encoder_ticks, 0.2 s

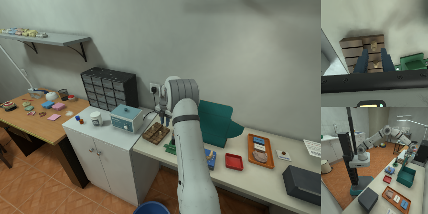R joints 12 47 76 0 58 -139, 694 -132 71, -1 0 -100, -79 -61 1, 26. Torso joints 493. Base. Camera 8 122 692, 79 -26 -56, -31 -95 0
2181,2579,2909,2044,2712,466,26,493,0,0,2048

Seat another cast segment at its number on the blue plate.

2182,2589,2928,2049,2671,462,26,493,0,0,2048
